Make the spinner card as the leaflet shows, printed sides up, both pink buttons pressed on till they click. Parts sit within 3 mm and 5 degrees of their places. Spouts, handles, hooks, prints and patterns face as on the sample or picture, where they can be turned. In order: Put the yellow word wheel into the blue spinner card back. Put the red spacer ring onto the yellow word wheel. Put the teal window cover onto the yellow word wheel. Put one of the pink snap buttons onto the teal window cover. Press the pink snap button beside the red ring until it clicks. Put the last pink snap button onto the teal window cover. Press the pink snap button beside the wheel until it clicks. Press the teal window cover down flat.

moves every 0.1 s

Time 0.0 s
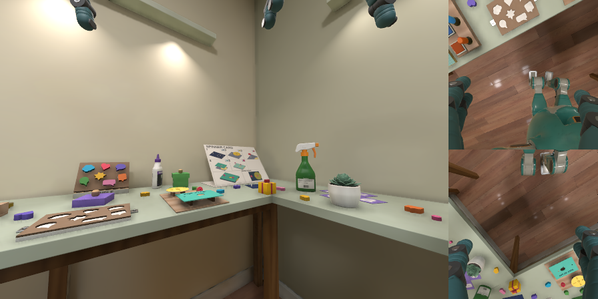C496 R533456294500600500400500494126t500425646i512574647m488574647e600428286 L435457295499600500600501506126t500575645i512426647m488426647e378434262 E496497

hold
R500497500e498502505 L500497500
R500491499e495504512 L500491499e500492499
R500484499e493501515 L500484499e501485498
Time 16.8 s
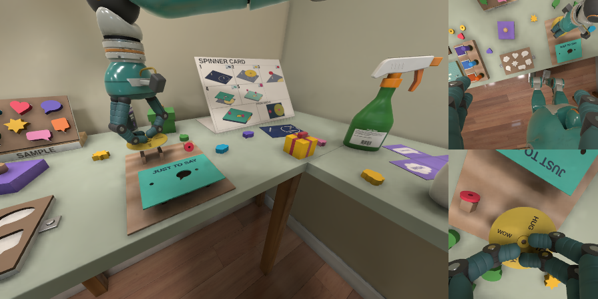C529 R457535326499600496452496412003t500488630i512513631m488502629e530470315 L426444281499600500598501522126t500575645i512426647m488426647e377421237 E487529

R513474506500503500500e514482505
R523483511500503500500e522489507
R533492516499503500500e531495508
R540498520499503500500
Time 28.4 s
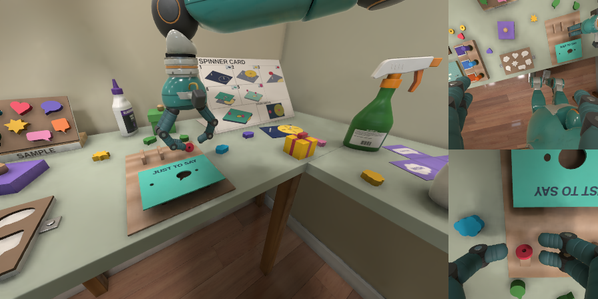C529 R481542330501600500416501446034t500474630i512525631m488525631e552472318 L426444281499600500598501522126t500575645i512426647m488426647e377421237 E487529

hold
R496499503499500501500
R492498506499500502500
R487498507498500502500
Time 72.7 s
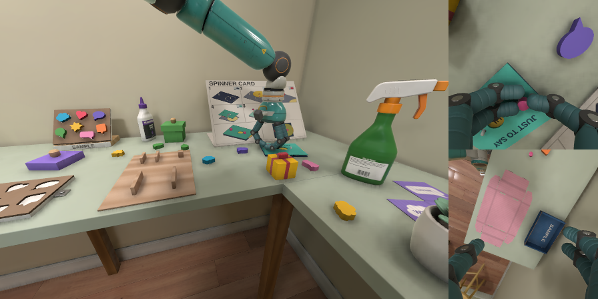C522 R615472201500600500572500569100t500441646i512558646m488558647e599439133 L534547362500600500431500572004t500513629i512494629m488488631e470452348 E549523

L501501500t500498499i500501500m500502499
Lt500501500i500497501m500499500
Lt500503500i500495501m500498500
Lt500504500i500494501m500497500
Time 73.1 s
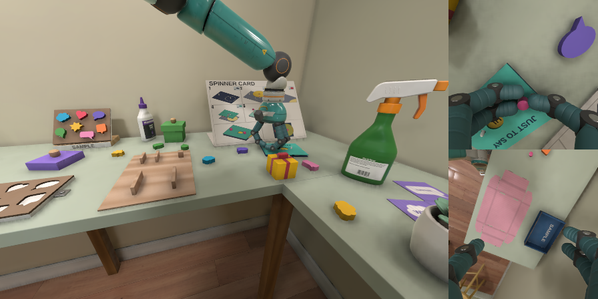C522 R615472201500600500572500569100t500441646i512558646m488558647e599439133 L534548362500600500431500572008t500514629i512492629m488487631e470452348 E549523

Lt500504500m500497500
Lt500502500i500494501
Lm500499500
Lt500502500i500494501m500497500
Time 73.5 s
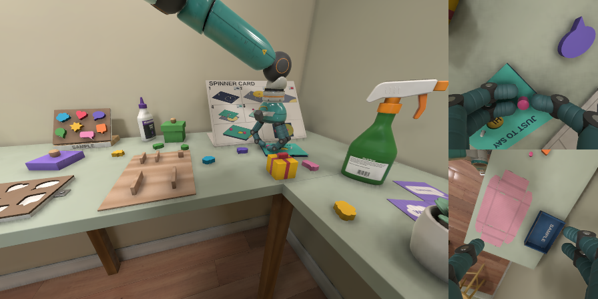C522 R615472201500600500572500569100t500441646i512558646m488558647e599439133 L534548362500600500431500572015t500517629i512486630m488484631e470452348 E549523

L500497500t500510500i500488500m500489500
L500494500t500517503i500480504m500481504
L500491499t500518509i500475515m500476515
L501489498t500518515i500484514m500485514
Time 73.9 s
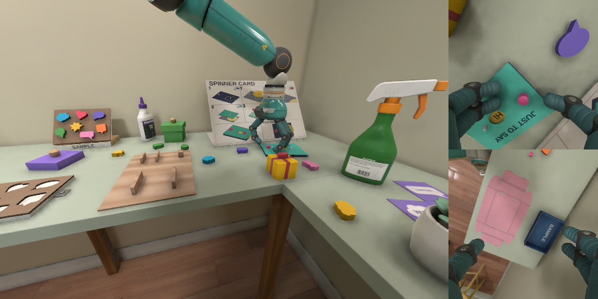C522 R615472201500600500572500569100t500441646i512558646m488558647e599439133 L534545361500600500431500572056t500535636i512462641m488462641e469451348 E549523

L503488498499500500500m500493508
L505488496498500499500i500497503m500497503
L506490495498500498500t500501502
L507492494498500498500i500498501
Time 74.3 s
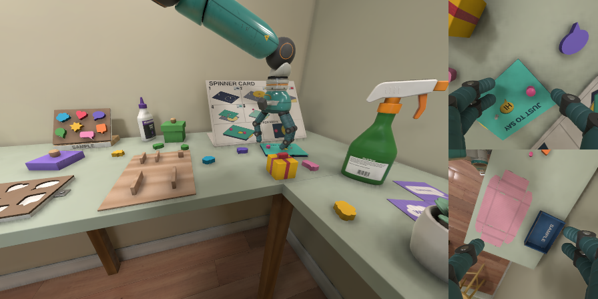C522 R615472201500600500572500569100t500441646i512558646m488558647e599439133 L537540360502600497431503572070t500544646i512457646m488457646e469449348 E549523

L508494493497500498500t500501499
L509496492497500498500t500501500
L509498492498500497500
L508499493498500497500
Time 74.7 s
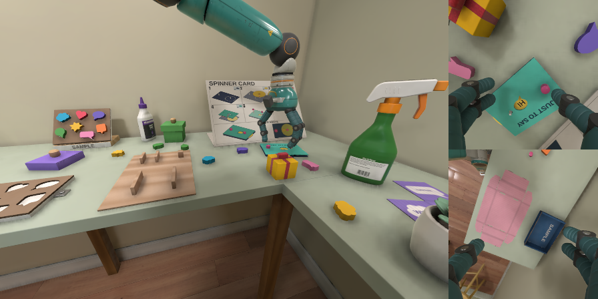C522 R615472201500600500572500569100t500441646i512558646m488558647e599439133 L541538356506600494431508572072t500545645i512456647m488456647e470449347 E549523

L507500494498500498500
L506501495498500499500
L505501496498500499500
L503501498
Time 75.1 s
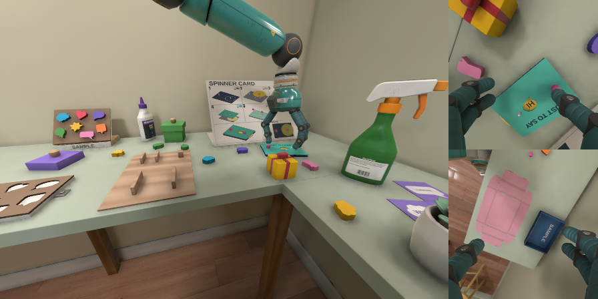C522 R615472201500600500572500569100t500441646i512558646m488558647e599439133 L543538354507599491431512572072t500545645i512456647m488456647e471450347 E549523

hold
hold
L501501500
L502502500
L502502500
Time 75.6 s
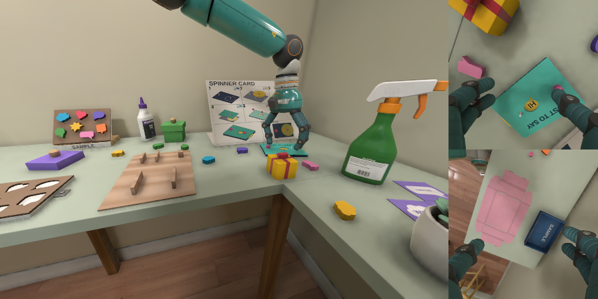C522 R615472201500600500572500569100t500441646i512558646m488558647e599439133 L544539354507599491431512572072t500545645i512456647m488456647e471451347 E549523

L501502500
L500503500500500499500
L500504500499500499500
L500505500499501499500
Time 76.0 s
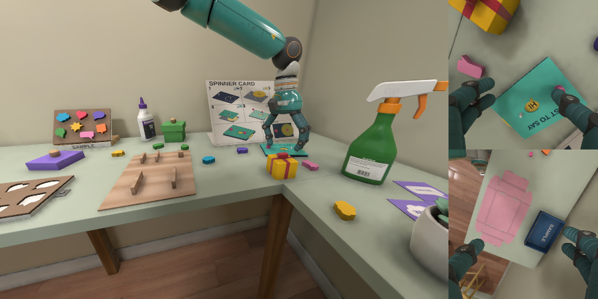C522 R615472201500600500572500569100t500441646i512558646m488558647e599439133 L544540354508599490431513572072t500545645i512456647m488456647e471451348 E549523

L500508499498501499500
L499510499498500498500
L499513498498500498500
L499514498497500498500
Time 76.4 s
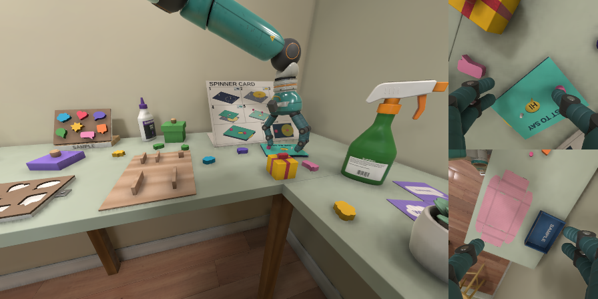C522 R615472200500600500572500569100t500441646i512558646m488558647e599439133 L545540354510599490432514572072t500545645i512456647m488456647e471452348 E549523

L499515498t500500501
L498516498
hold
L498516498
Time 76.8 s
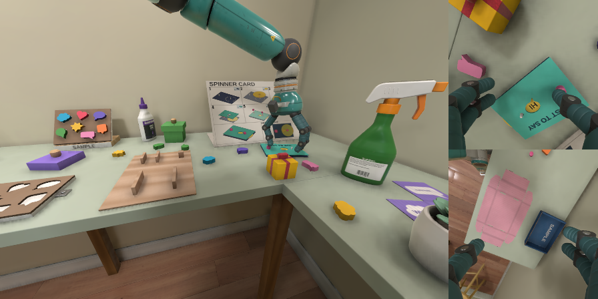C522 R615473201500600500572500569100t500441646i512558646m488558647e599439133 L545540354510599491431513572072t500546644i512456647m488456647e471452348 E549523

L498516498495501498500t500499502
hold
hold
L499512499497500499500t500499503
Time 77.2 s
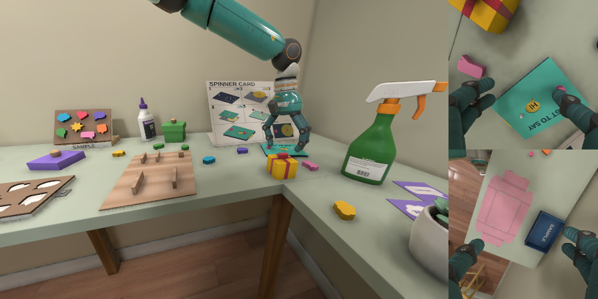C522 R615473201500600500572500569100t500441646i512558646m488558647e599439133 L545540354509599491431513572072t500545645i512456647m488456647e471452348 E549523

L499507499498500500500
L499503499498501500500
L499500499498501500500
L499498499499500500500t500499500
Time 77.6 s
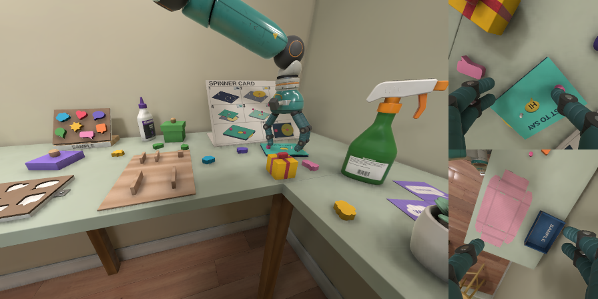C522 R615472201500600500572500569100t500441646i512558646m488558647e599439133 L544540354507599491432511572072t500545647i512456647m488456647e472451347 E549523

L500496500
Lt500500499
L500499500t500501498
hold
hold
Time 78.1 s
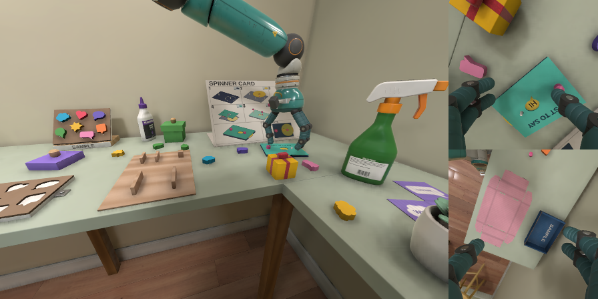C522 R615472201500600500572500569100t500441646i512558646m488558647e599439133 L544539354508599491431512572072t500545646i512456647m488456647e471451347 E549523

L499499501t500497495i500504494m500504494e501495500
L498498502501500500500t500492491i500512484m500512484e500494500
L496499503501500501500t500489486i500511485m500511485
L494500505502500502500t500489489i500510491m500510491
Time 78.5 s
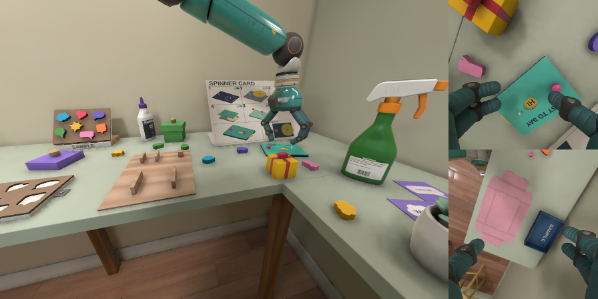C522 R615472201500600500572500569100t500441646i512558646m488558647e599439133 L543538355507599492431511572052t500537636i512468634m488468634e471449347 E549523

L492502507502500503500t500492493i500510497m500510497
L491503507502500502500i500511499m500511499
L490504508503500502500t500497499i500507500m500507500
L491505508503500503500t500495500i500505500m500505500
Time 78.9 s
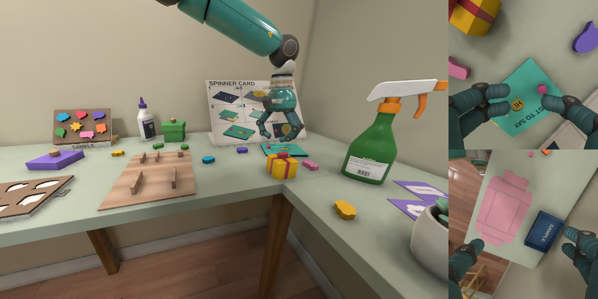C522 R615472201500600500572500569100t500441646i512558646m488558647e599439133 L539539358504600496431506572033t500529629i512478631m488479631e470449347 E549523

L492506507502500503500t500493500i500504500m500504500
L492507506502500502500t500495500
L493507506502500502500t500496500
L494508505t500496500
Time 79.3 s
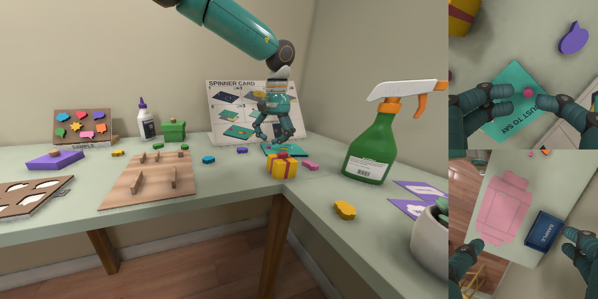C522 R615472201500600500572500569100t500441646i512558646m488558647e599439133 L536542361500600499431501572023t500522629i512482631m488482631e470450348 E549523

L497510503501500501500t500501500
L499511501t500499499i500502499m500502499
L500509500t500498500i500501500m500501500
L500507500t500497499i500501499m500501499
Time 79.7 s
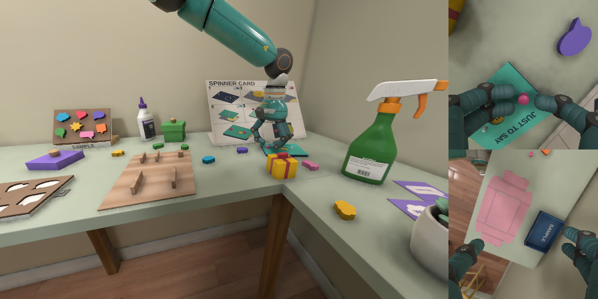C522 R615472201500600500572500569100t500441646i512558646m488558647e599439133 L535546362499600499431500572020t500520629i512483630m488483630e470452348 E549523

L500504500t500497500i500503500m500503500
L500503500t500495500i500504500m500504500
Li500504501m500504501
L500501500t500496500i500504500m500504500
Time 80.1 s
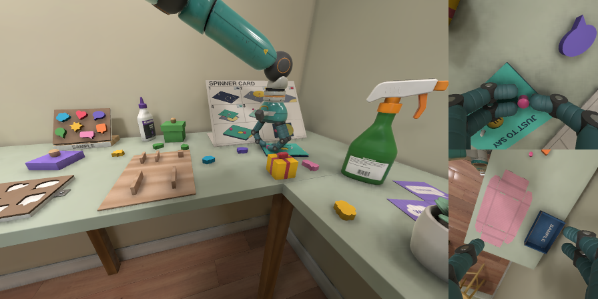C522 R615472201500600500572500569100t500441646i512558646m488558647e599439133 L535547362499600499431500572012t500515629i512487630m488487630e471452348 E549523

L500501500t500497500i500505500m500505500
Lt500497500i500505500m500505500
Lt500502500i500505500m500499500
Li500505500
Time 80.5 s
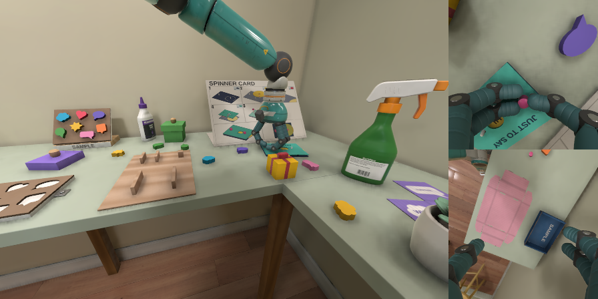C522 R615472201500600500572500569100t500441646i512558646m488558647e599439133 L535548362499600499431500572006t500514630i512492631m488489631e471452348 E549523

Lt500499500i500500499m500502499
Lt500496499i500500499m500505499
Lt500494497i500501498m500506498
L500498500
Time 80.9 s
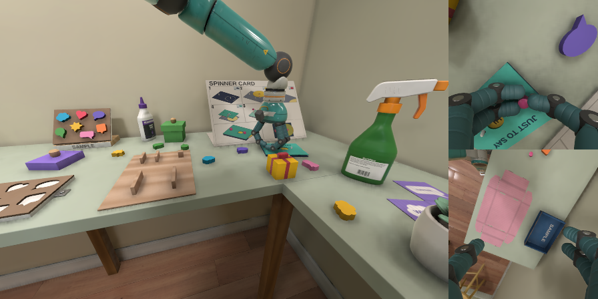C522 R615472201500600500572500569100t500441646i512558646m488558647e599439133 L535548362499600499431500572005t500513629i512494629m488489631e471452348 E549523

L500496500t500494497i500502499m500506497
L500496500
hold
hold
hold
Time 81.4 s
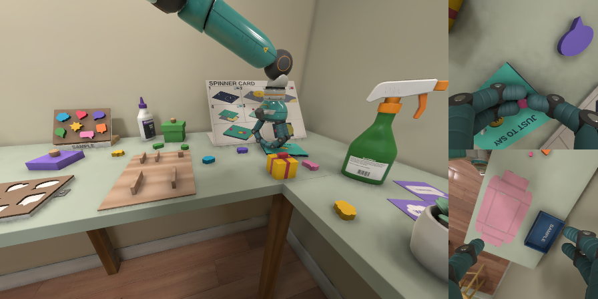C522 R615472201500600500572500569100t500441646i512558646m488558647e599439133 L535546362499600499431500572003t500513629i512496628m488489631e470452348 E549523

L500503500t500491495i500504498m500510494
L500505500m500510495
Lt500497499i500501500m500504499
L500501500t500501500i500497501m500499500
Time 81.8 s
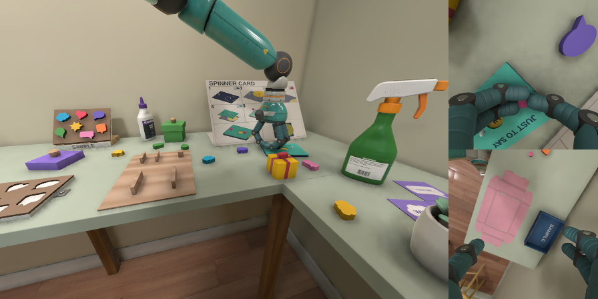C522 R615472201500600500572500569100t500441646i512558646m488558647e599439133 L535547362499600499431500572002t500512630i512498627m488489632e471452348 E549523

Lt500503500i500495502m500498500
Lt500504500i500494501m500496500
Lt500505500i500494501m500496500
Lt500504500i500491501m500496500
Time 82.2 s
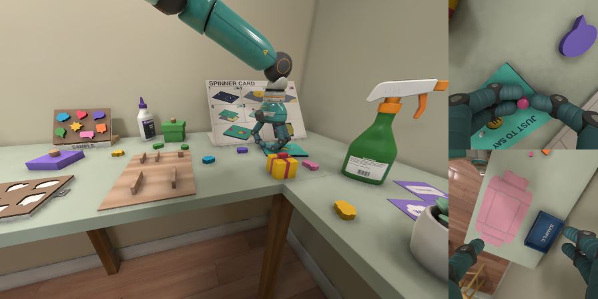C522 R615472201500600500572500569100t500441646i512558646m488558647e599439133 L535548362499600499431500572012t500517630i512491629m488485632e471453348 E549523

Li500492501m500498499
Lt500501500i500494501
Lt500499500
Lt500499500i500498501
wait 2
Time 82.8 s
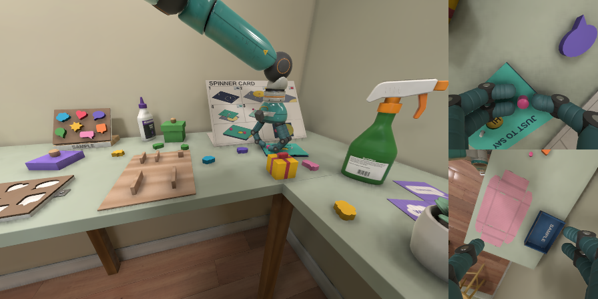C522 R615472201500600500572500569100t500441646i512558646m488558647e599439133 L535548362499600499431500572017t500518629i512484631m488483631e471453348 E549523

hold
E493501
E471505
E438510
E404515
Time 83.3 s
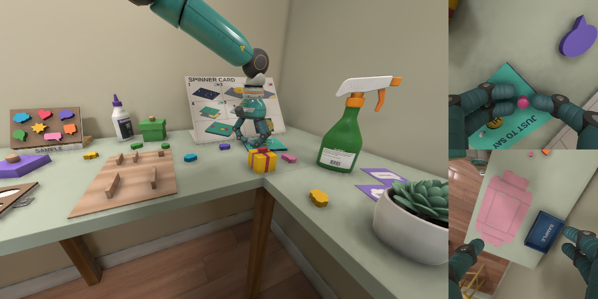C524 R613472209500600500567500574100t500441646i512558646m488558647e603438141 L522547364499600499426500567017t500518629i512484631m488483631e459452346 E540524

E379519
E367521
E369521
E387518
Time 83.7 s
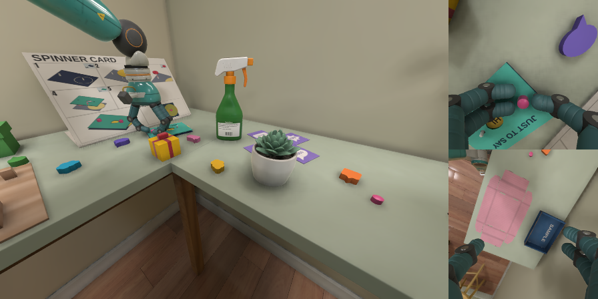C529 R607471278500600500516500599100t500441646i512558646m488558647e635437214 L445546357500600499401500515017t500518629i512484631m488483631e403451307 E507529

E417513
hold
hold
hold
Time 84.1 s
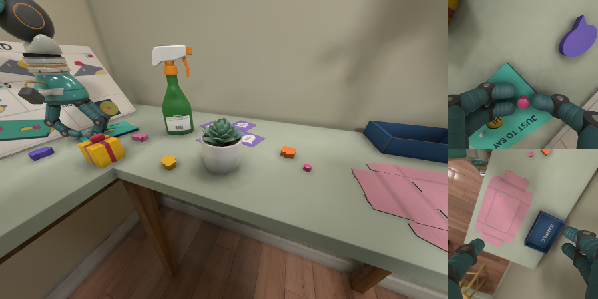C531 R589469303500600500489500599100t500441646i512558646m488558647e634435250 L413544338500600499401500489017t500518629i512484631m488483631e385449279 E495531

hold
hold
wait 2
L500494500
L500487500t500501500i500499500
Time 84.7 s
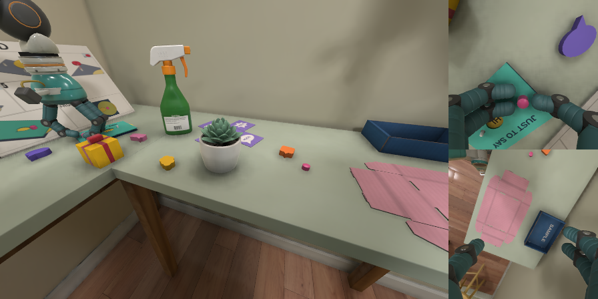C531 R589469304500600500488500599100t500441646i512558646m488558647e634435251 L412543337500600499401500488017t500518629i512484631m488483631e385449278 E494531

L500479500
L500472500500501500500
L500463500500503500500
L501458500500505500500
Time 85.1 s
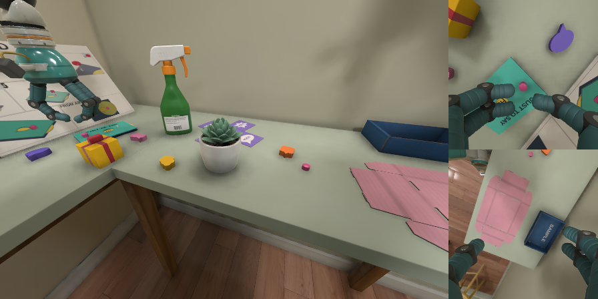C531 R589469304500600500488500599100t500441646i512558646m488558647e634435251 L412531337500600499400500490018t500518629i512483631m488483631e383443275 E494531

L505458499500505500500e500481493
L511462497500504500500e502483496
L522474495499504500500e504487499
L532486493499504500500e507491504
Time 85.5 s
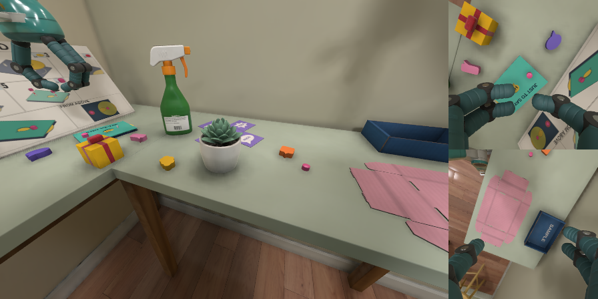C531 R589469304500600500488500599100t500441646i512558646m488558647e634435251 L417515336500600500400500497018t500518629i512483631m488483631e383436272 E494531

L543495490500505500500e511493509
L549499488500505500500e514494512
L551500488500505500500e517495515
L551500488500505499500e520496517
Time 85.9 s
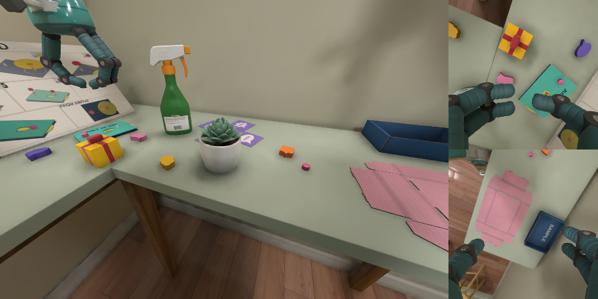C531 R589469304500600500488500599100t500441646i512558646m488558647e634435251 L438514331499600500400499505018t500518629i512483631m488483631e390433278 E494531

L551500488500505499500e524494518
L551500488499505500500e526496519
L552499488500506500500e528497519
L551500488500506499500e530497518
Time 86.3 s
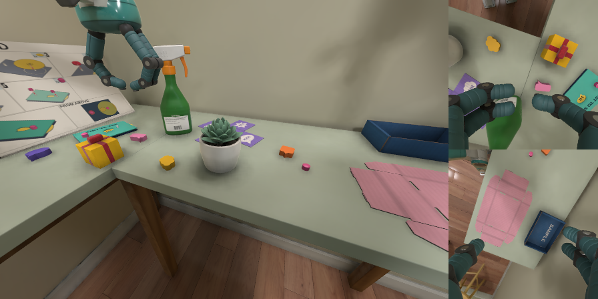C531 R589469304500600500488500599100t500441646i512558646m488558647e634435251 L461513325500600499401500513018t500518629i512483631m488483631e401431286 E494531

L552500487500505499500
L551500487500505500500
L551500488500505500500
L552500488500505500500
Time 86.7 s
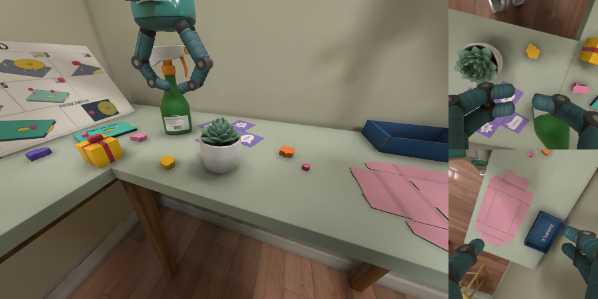C531 R589469304500600500488500599100t500441646i512558646m488558647e634435251 L483513319500600499402500521018t500518629i512483631m488483631e417430293 E494531

L552500487500506500500
L551500488500506499500
L551500488500505499500
L552500487500505499500
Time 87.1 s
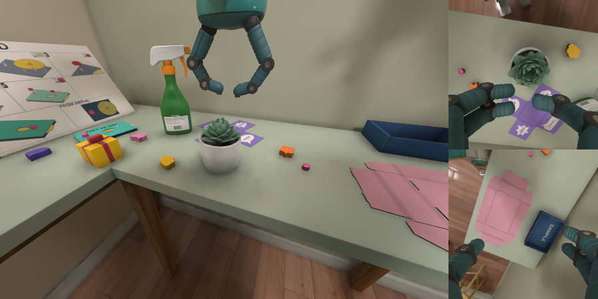C531 R589469304500600500488500599100t500441646i512558646m488558647e634435251 L506513314500600499404500529018t500518629i512483631m488483631e437431298 E494531

L552500487500505500500
L551500488500506500500
L545505489500505499500e542506497
L539513491501504499500
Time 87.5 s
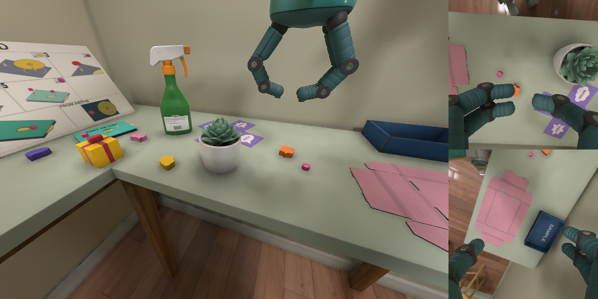C531 R589469304500600500488500599100t500441646i512558646m488558647e634435251 L528514308500600499407500537018t500518629i512483631m488483631e457434298 E494531

L529526493501505499500
L519537495500505500500
L512538497500504500500
L508534498500503499500
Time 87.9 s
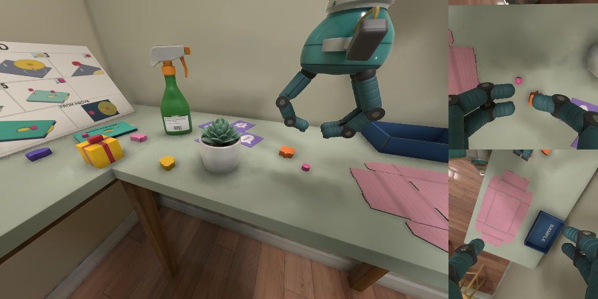C531 R589469304500600499488501599100t500441646i512558646m488558647e634435251 L538528305500600499410500543018t500518629i512483631m488483631e468444297 E494531

L505527499500502499500
L503518499
L502509500501501500500
L500503500
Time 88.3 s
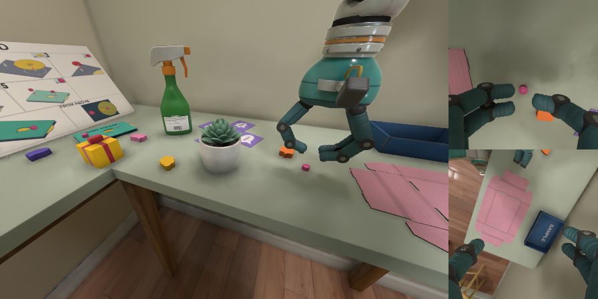C531 R589469304500600500488500599100t500441646i512558646m488558647e634435251 L540537304500600499411501545018t500518629i512483631m488483631e471449297 E494531

hold
hold
L501508501
L501517501
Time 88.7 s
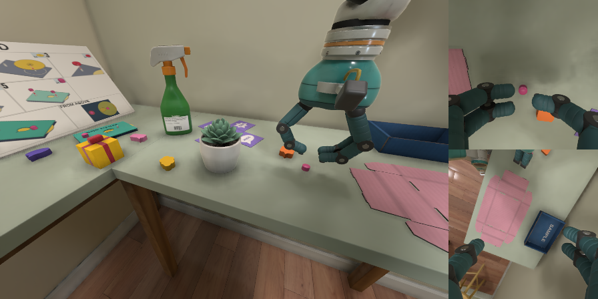C531 R589469304500600500488500599100t500441646i512558646m488558647e634435251 L540538305500600500411501546018t500518629i512483631m488483631e471450297 E494531

L501519500
L500515500
L500512500
L500508500
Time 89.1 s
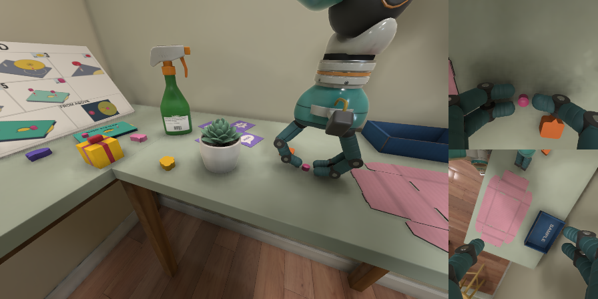C531 R589469304500600500488500599100t500441646i512558646m488558647e634435251 L540545304500600499411501546018t500518629i512483631m488483631e472455297 E494531

L500504500
hold
hold
Lt500495500i500504500m500504500
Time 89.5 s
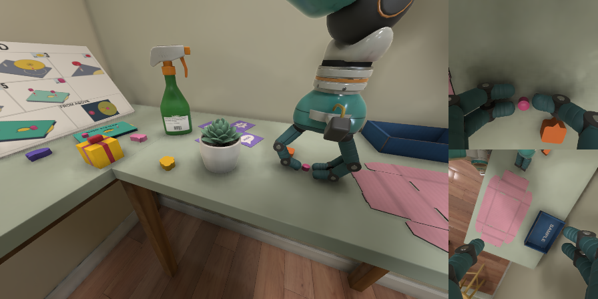C531 R589469304500600500488500599100t500441646i512558646m488558647e634435251 L540547304500600499411501546018t500518629i512483631m488483631e472455297 E494531

Li500505500m500505500
Lt500495500i500505500m500505500
Lt500496500i500505500m500505500
Lt500502500i500505500m500501500
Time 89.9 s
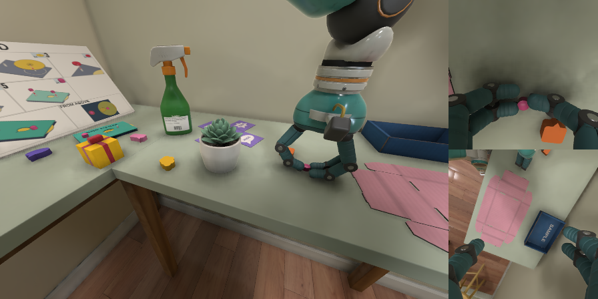C531 R589469304500600500488500599100t500441646i512558646m488558647e634435251 L540546304500600499411501546008t500513630i512489631m488488631e472455297 E494531

Li500505500
Li500505500
Lt500499500i500500499
Lt500497499i500500499m500502499
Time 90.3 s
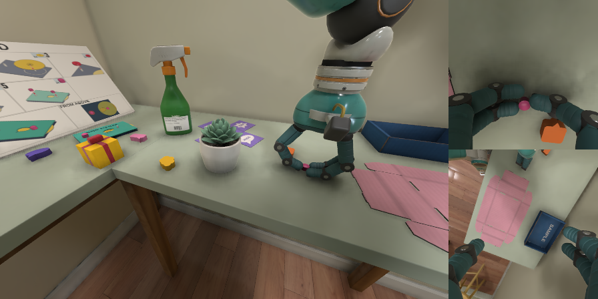C531 R589469304500600500488500599100t500441646i512558646m488558647e634435251 L540546304500600499411501546008t500515630i512493630m488488631e472455297 E494531

hold
hold
Lm500502499
hold
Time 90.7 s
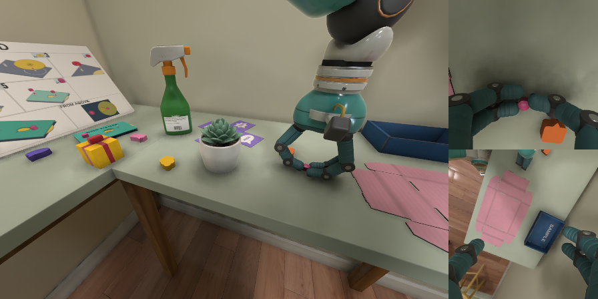C531 R589469304500600500488500599100t500441646i512558646m488558647e634435251 L540546304500600499411501546006t500514629i512492630m488488631e472455297 E494531

hold
L499494500m500503499
L498487500
L497480501499499500500
